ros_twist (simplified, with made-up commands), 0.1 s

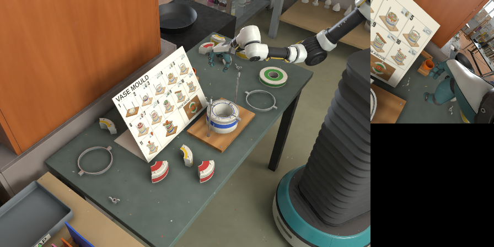R 516 -449 177, 6 -5 -100, 51 -86 7, 45, tips 15 16 124, 24 77 125, 6 77 126, -10 40 66, -21 39 60. Base. Camera 1167 660 1148, -28 -63 -72, -92 40 0

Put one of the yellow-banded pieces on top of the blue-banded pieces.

twist: {linear: {x: -0.189, y: -0.209, z: -0.013}, angular: {x: 0.04, y: 0.09, z: -0.93}}
gripper: {position: 0.046}
thumb: {thumb_x: 0.000, thumb_y: 0.000, thumb_z: 0.000}
index: {index_x: 0.000, index_y: 0.000, index_z: 0.000}
middle: {middle_x: 0.000, middle_y: 0.000, middle_z: 0.000}
ring: {ring_x: 0.000, ring_y: 0.000, ring_z: 0.000}
little: {little_x: 0.000, little_y: 0.000, little_z: 0.000}
cmd_vel: {linear: {x: 0.000, y: 0.000}, angular: {z: 0.00}}
